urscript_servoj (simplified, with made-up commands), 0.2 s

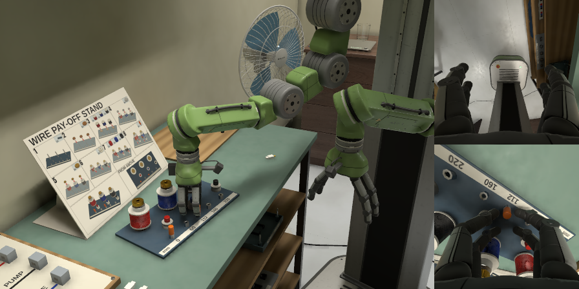R joints 15 5 53 40 42 -121 -14, 547 -324 40, 0 0 -100, 76 65 0, 25, tips 19 -20 146, 18 21 146, -18 19 146, -18 -19 147. L joints -28 -42 96 54 128 138 -114, 387 35 125, 0 0 -100, 0 -100 0, 126, tips 18 74 147, 18 -74 147, -18 -74 147, -18 74 147. Torso joints 706. Base. Camera 1255 439 748, -65 -61 -45, -67 74 -3
right: servoj([0.2638, 0.0792, 0.9315, 0.7009, 0.7256, -2.1170, -0.2443])
right: rq_move(204)
right: set_thumb([0.019, -0.020, 0.146])
right: set_index([0.018, 0.021, 0.146])
right: set_middle([-0.018, 0.019, 0.146])
right: set_ring([-0.018, -0.019, 0.147])
left: servoj([-0.4880, -0.7382, 1.6816, 0.9382, 2.2267, 2.4064, -1.9976])
left: rq_move(0)
left: set_thumb([0.018, 0.074, 0.147])
left: set_index([0.018, -0.074, 0.147])
left: set_middle([-0.018, -0.074, 0.147])
left: set_ring([-0.018, 0.074, 0.147])
set_torso([0.706])
set_base([0.000, 0.000, 0.0000])

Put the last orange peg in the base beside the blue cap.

right: servoj([0.2638, 0.0719, 0.9633, 0.6980, 0.7452, -2.1502, -0.2248])
right: rq_move(207)
right: set_ring([-0.018, -0.019, 0.146])
